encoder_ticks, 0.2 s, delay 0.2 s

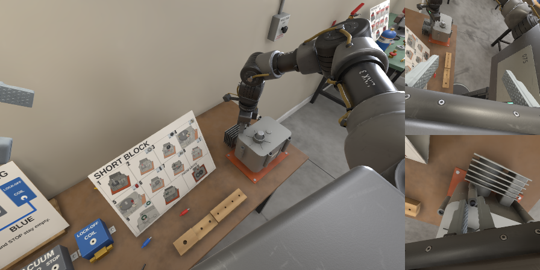R joints 91 46 -125 79 -55 7 -101, 540 -448 172, 1 1 -100, 73 -69 0, 17. L joints 96 39 -38 132 -65 34 -46, 332 68 664, -13 -81 -57, -96 -3 26, 110. Torso joints 913. Base. Camera 118 -36 804, 57 -30 -77, -47 -88 0
3081,2574,621,2952,1420,2124,893,17,3138,2488,1617,3547,1311,2440,1519,110,913,0,0,2048

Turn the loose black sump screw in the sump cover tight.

3094,2566,592,2952,1436,2139,483,0,3139,2488,1617,3547,1311,2440,1520,110,913,0,0,2048
